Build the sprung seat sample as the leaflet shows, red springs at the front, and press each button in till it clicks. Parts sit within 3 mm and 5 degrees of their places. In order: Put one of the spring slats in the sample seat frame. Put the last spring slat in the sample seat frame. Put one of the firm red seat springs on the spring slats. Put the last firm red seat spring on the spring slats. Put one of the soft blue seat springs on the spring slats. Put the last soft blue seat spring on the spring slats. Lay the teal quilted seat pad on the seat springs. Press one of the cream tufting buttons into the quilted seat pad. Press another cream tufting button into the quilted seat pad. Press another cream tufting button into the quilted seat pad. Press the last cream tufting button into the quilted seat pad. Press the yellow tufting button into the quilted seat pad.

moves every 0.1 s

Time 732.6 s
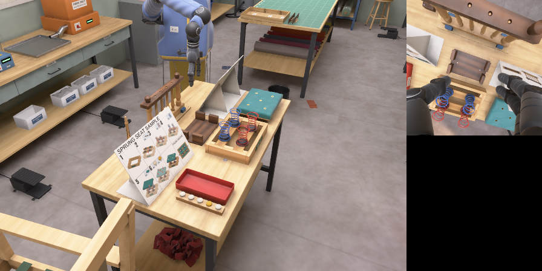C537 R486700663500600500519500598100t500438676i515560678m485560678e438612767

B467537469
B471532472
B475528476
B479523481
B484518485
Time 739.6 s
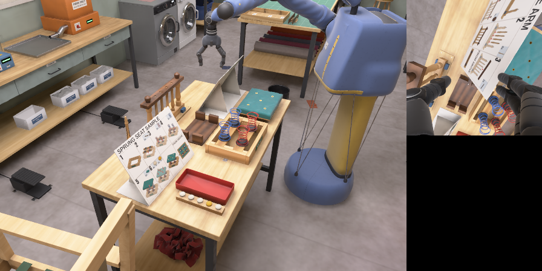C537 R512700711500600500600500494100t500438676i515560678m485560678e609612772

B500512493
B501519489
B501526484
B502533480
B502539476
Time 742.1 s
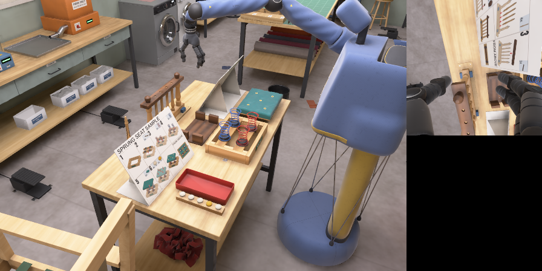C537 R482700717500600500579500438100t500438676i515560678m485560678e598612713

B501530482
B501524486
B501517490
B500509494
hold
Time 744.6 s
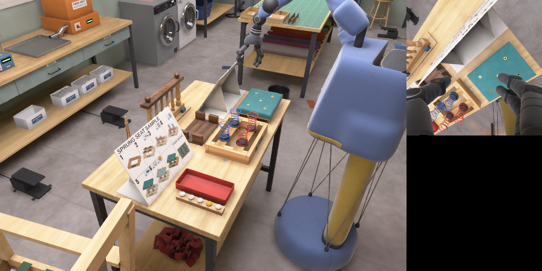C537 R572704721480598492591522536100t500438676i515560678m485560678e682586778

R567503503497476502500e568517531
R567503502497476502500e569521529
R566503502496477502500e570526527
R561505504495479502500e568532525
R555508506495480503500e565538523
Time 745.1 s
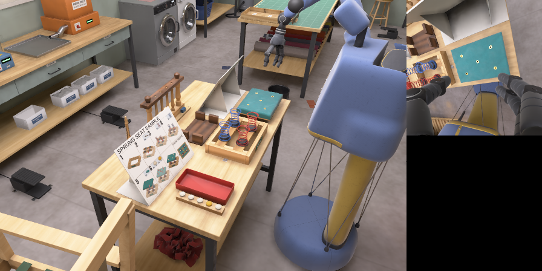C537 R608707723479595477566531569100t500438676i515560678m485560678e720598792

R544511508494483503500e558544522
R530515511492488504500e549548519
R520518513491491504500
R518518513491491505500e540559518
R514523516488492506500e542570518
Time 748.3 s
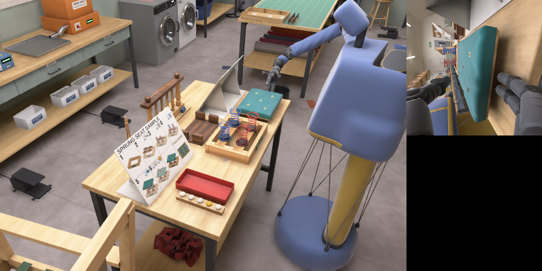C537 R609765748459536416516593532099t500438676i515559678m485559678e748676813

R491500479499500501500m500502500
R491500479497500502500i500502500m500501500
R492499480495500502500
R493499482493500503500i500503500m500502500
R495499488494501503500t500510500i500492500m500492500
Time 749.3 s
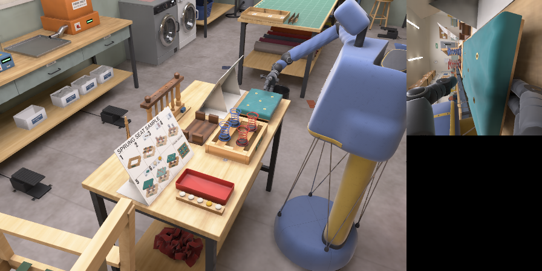C537 R604765737457529414512596526082t500453676i515558678m485558678e742681815

Rt500511500
Rt500512500
Rt500512500
Rt500512500
Rt500500499i500498500m500498500
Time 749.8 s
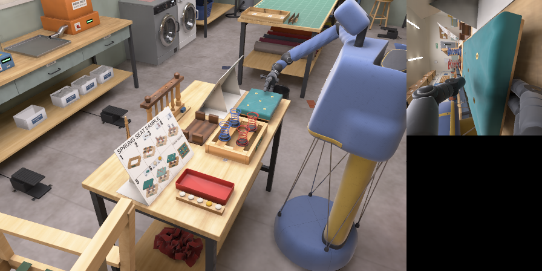C537 R604765737457528414512596526064t500471677i515558678m485558678e742681815

Rt500503498i500492500m500493500
Rt500509495i500486499m500486499
Rt500516494i500483499m500483499
hold
Rt500514496i500483498m500483498
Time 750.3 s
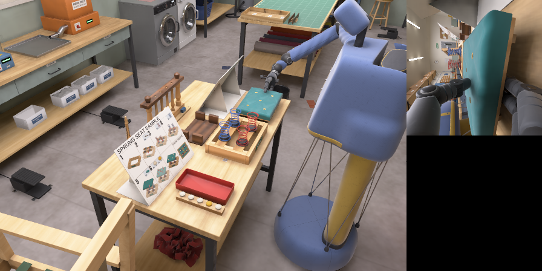C537 R604765737457528414512596525038t500484671i515545678m485545678e742681815

Rt500512498i500484498m500485498
Rm500485498
Rt500512497i500484498m500485498
Rt500513496i500484497m500484497
hold
Rt500513495
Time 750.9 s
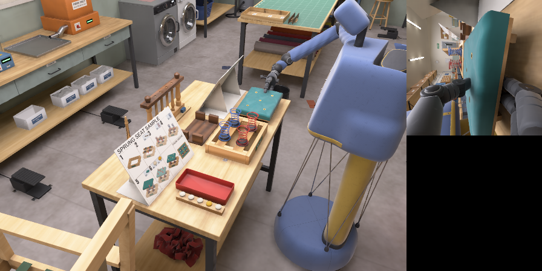C537 R604765737457527414512596524034t500486673i515543678m485543678e742682815

hold
R501497499498500501500
R501492501494500503500
R502488503490500505500
R502485505487500506500
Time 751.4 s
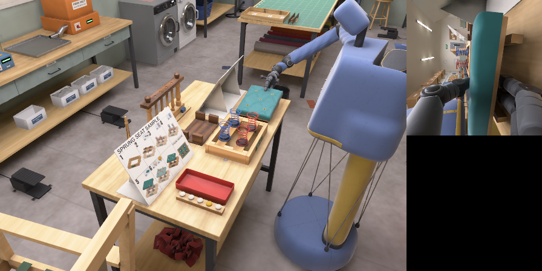C537 R604761738456515411507599513035t500484674i515541677m485541677e744685814

R503482505485500507500t500516492i500486498m500487498
R502476503485500508500
R500468499486500507500
R498461495487500507500e504514498
R498457493487500506500e502512498
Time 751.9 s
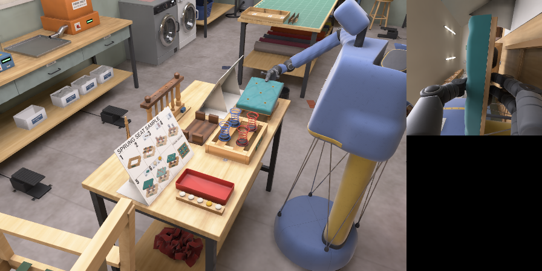C537 R605745739457489411495599491037t500483675i515543677m485543677e747692813

R498458492487500506500
R498465493489500505500
R498475495492500504500
R499484497494501503500t500518490i500485498
R500492497
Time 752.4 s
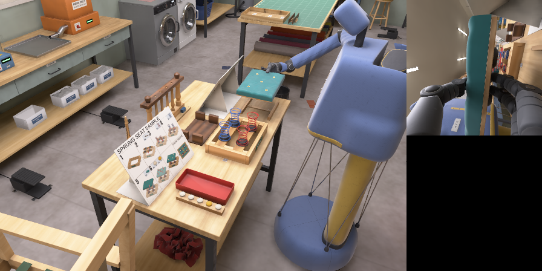C537 R604731737457477412490597479037t500483675i515543677m485543677e748695812

hold
hold
hold
R500498498497500502500
R499498496
R495496488497500501500t500519490
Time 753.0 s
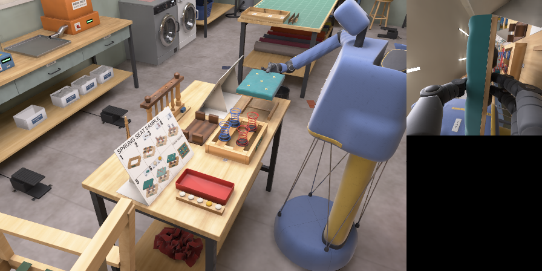C537 R604731736457475413489597478037t500483675i515543677m485543677e748696812

R490493478497500501500
R485491466496501502500
R480490457e474510505
R477490451497501502500e465510505
R476492448
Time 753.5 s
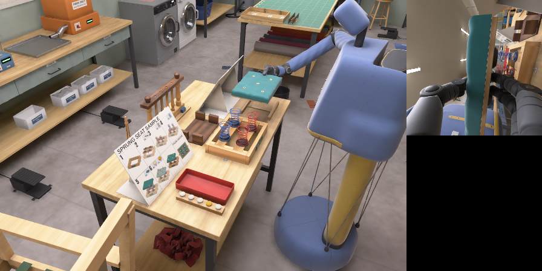C537 R594727718457472414487596475037t500484675i515543677m485543677e735699814

R476495446497500501500
R475497445t500520489i500485499m500486499
R474498445e452517499
R474498445e450516497
R474498445e449517494
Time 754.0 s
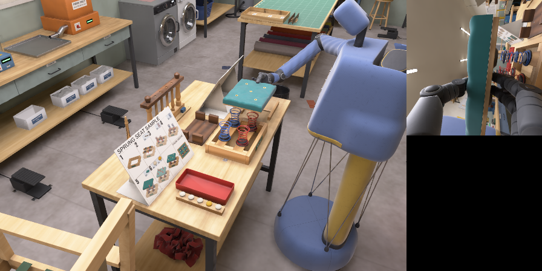C537 R580727689458471414487596474037t500484674i515544678m485544678e708707814

R475498445e449519491
R476498447e451520489
R477500450
R480503457
R484506465
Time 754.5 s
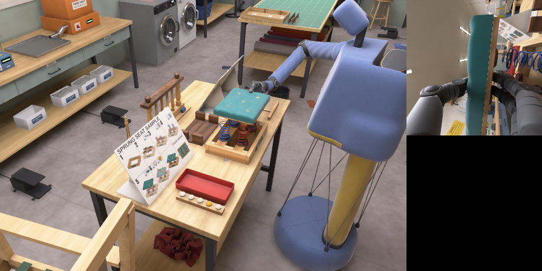C537 R566728662458471414487596474037t500485674i515544678m485544678e681717807

R488507473
R492506480
R496503488
hold
hold
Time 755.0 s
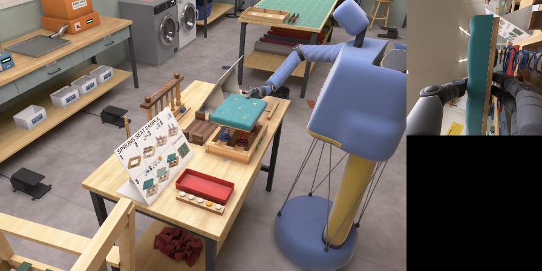C537 R562731653457471414487596474037t500485674i515544678m485544678e673722803

hold
R501504499501500499500e500495502
R501509498503500498500e501492504
R501510498
R501508498
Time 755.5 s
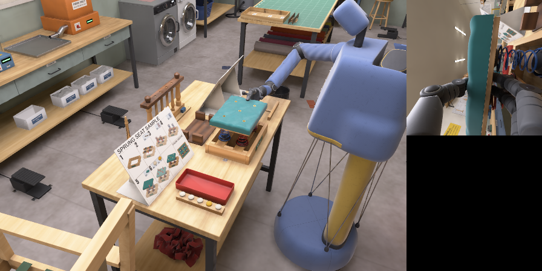C537 R562735654456476413490597478037t500485674i515544678m485544678e672719804

R501507498
R500506498
R500503498
hold
hold
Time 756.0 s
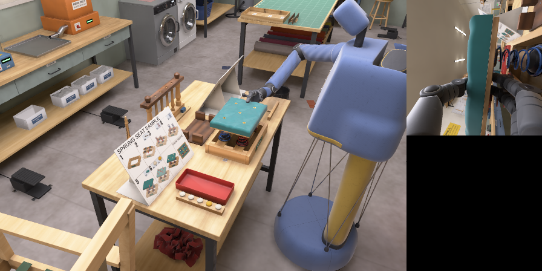C537 R562737654456476413489597478037t500484674i515543678m485543678e672721804

R499501497
R498500497
R498500497
hold
hold
hold
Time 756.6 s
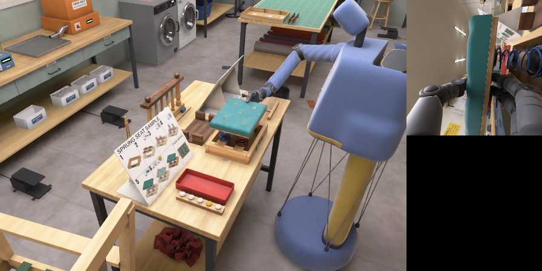C537 R562737653456476413490597478037t500483674i515543678m485543678e672721803

R500501498501500500500t500510496i500493500m500493500
Rt500499500i500499500m500499500
Rt500499500i500502500m500502500
Rt500498500i500503500m500503500
Rt500498500i500505500m500505500
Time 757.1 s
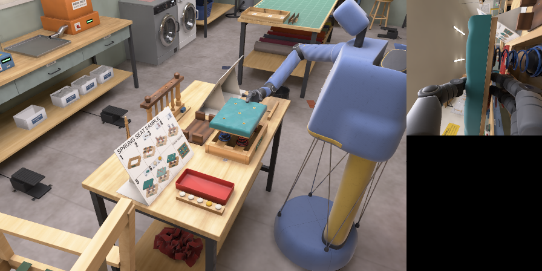C537 R562738653456477413490597479041t500480675i515544678m485544678e672720803

Rt500488500i500508500m500508500
Rt500472501i500509500m500509500
Ri500505500m500505500
Rt500484501i500500499m500501500
Rt500496501i500496500m500496500
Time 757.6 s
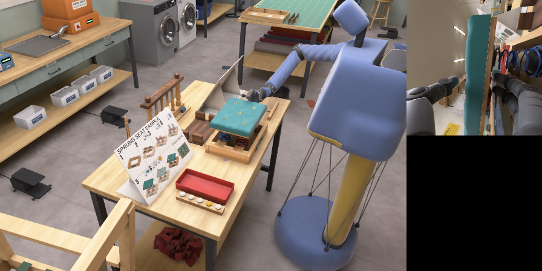C537 R562738653456476413490597479076t500454676i515552678m485552678e672721803

Ri500494500m500494500
Ri500494500m500493500
Ri500496500
hold
R502501502m500499500
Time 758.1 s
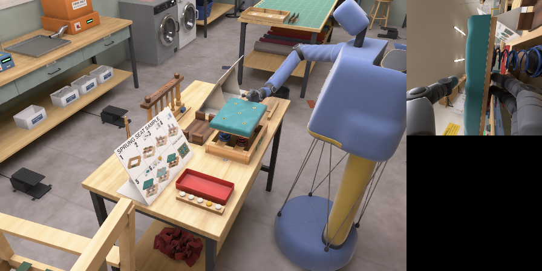C537 R562738653456476413490597479069t500454677i515545678m485545678e672721803

R504506506
R508506514
R512503523
R514497528501500500500e529486513
R514492529502500499500e529478514
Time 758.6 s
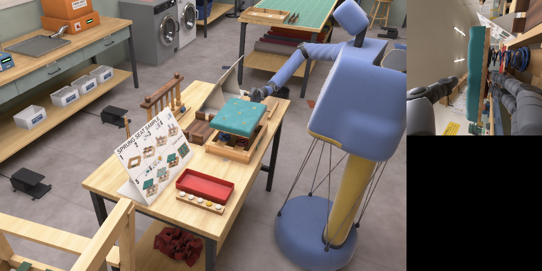C537 R567740663456477413490597479069t500454677i515545678m485545678e682718807

R512481523506499497500e532472515
R508465514512499494500e534470514
R504462507515499494500e527470512
R503470504512499495500e514470508
R501481502507499497500
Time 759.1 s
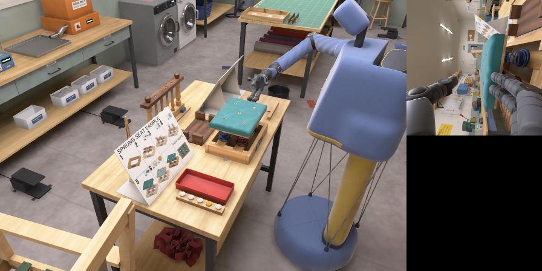C537 R571726672456497410499600497068t500454677i515545678m485545678e695702814

hold
R500498499
R500499499501500500500
hold
hold
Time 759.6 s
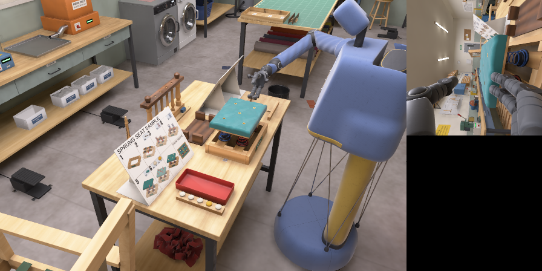C537 R571724672456500410500600500068t500454677i515545678m485545678e696699814

hold
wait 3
Rt500497501i500502501m500502501
Rt500486503i500513503m500513503
Rt500474504i500527503m500524503
Rt500462500i500539500m500538500
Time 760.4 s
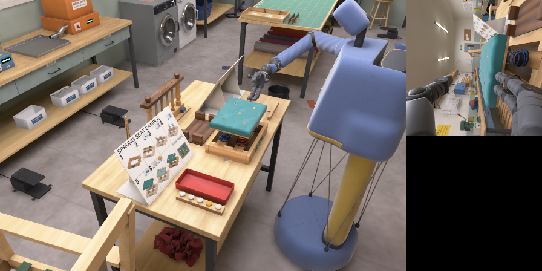C537 R571724672456500410500600501104t500436681i515563682m485561681e696699814

Rt500468497i500529498m500534497
Ri500521496
Rt500490497
hold
hold
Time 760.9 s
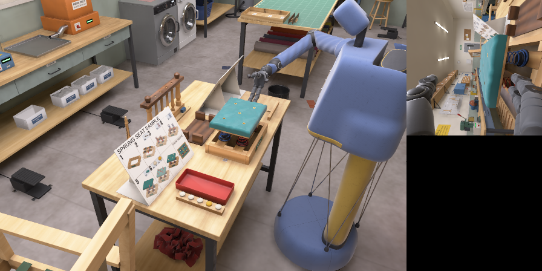C537 R571724672456500410500600500152t500408677i515590678m485590678e696699814

R500495496506500497500t500509500i500491500m500492500
R499489494512500494500t500513500i500487500m500488500
R497483491520500490500t500512500i500488500m500489500e485460501
R497481489526499487500t500509499i500489499m500490499e474460498
R496482491526500488500t500507500i500488500m500489500
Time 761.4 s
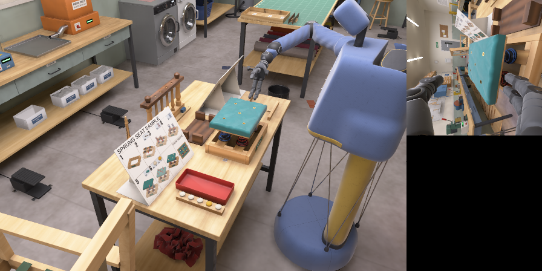C537 R570718669459535416515594531129t500423677i515574678m485575678e688684814

R496485492524500490500t500506500i500488500m500489500e462463492
R496486491522500490500t500506500i500487500m500488500e457464487
R496487490522500489500t500507500i500488500m500488500e452446482
R496487488523500489500t500508500i500488500m500489500e449429474
R495489486523500489500t500508500i500487500m500488500e448427466
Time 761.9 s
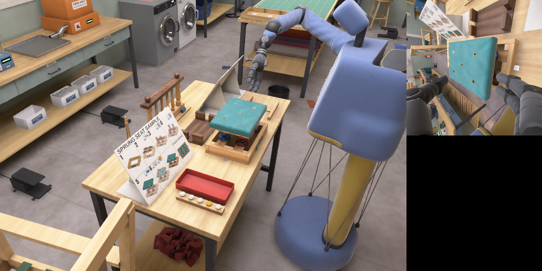C537 R568712665469572438532570564101t500433677i515555678m485558678e663657806

R494490486523500490500t500509500i500488498m500488500e449428458
R495492486523500490500t500509500i500488493m500488497
R495493486523500489500t500510500i500488487m500488491
R494493485522500489500t500510499i500488484m500488485
R494495485521500490500t500509500i500489489m500489485
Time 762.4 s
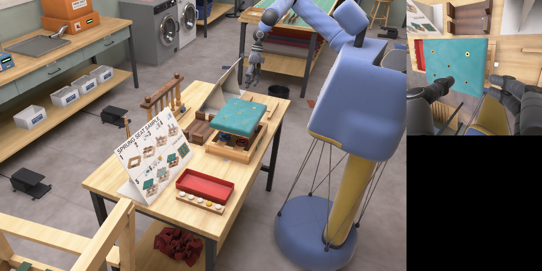C537 R565709659486595472542532585067t500447676i515535663m485538667e636621779

R494497485521500490500t500511492i500490494m500490490
R495497485520499491500t500512488i500490499m500490496e467453429
R496498487516499492500t500512484i500494499m500490498e479454434
R497498490512500494500t500512488i500495500m500494500e490462447
Rt500510493m500496500e496480471
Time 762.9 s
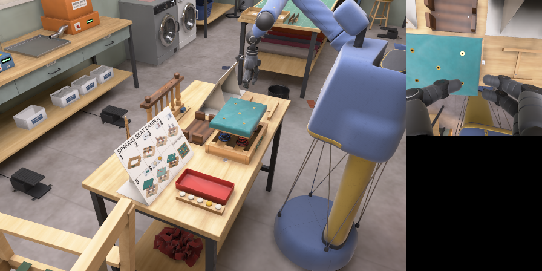C537 R562708654500600500544500590037t500466660i515525660m485525660e622597744

Rt500508498
Rt500506500
Rt500505500
Rt500504500
hold
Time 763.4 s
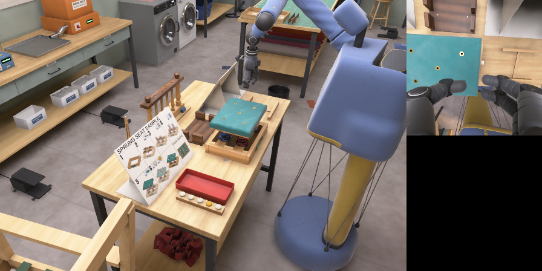C537 R562708654500600500544500590027t500474659i515523660m485524660e622595742

hold
R501500497
hold
R500499499
hold
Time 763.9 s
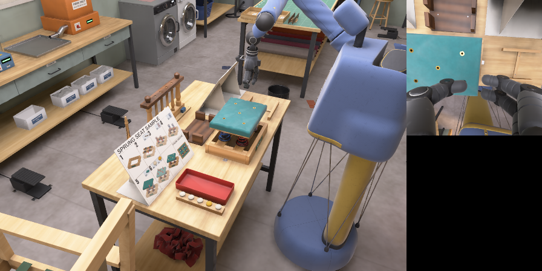C537 R562708654500600500544500590026t500475659i515523660m485524660e622595742

R500499498
B499502504
B496506513
R500499497501500500500 B491511525
B487516537
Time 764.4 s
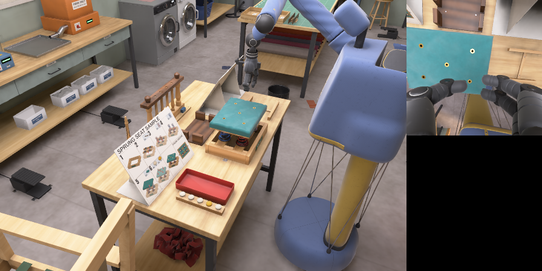C537 R561708642500600500539500592026t500475659i515523660m485524660e617595735

B484521548
B481525557
B478528564
B475530570
B474532574
